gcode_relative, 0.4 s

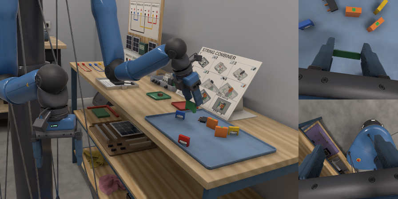R 359 -269 54, 11 -2 -99, -79 -61 -8, 94. L 524 241 140, 23 44 -87, 89 -45 0, 51. Base. Camera 888 -737 472, -47 82 -32, 85 52 8

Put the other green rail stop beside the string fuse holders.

T2 G91 G1 X-65.7 Y92.4 Z1.4 A0.2 B-0.1 C7.4 S39.7
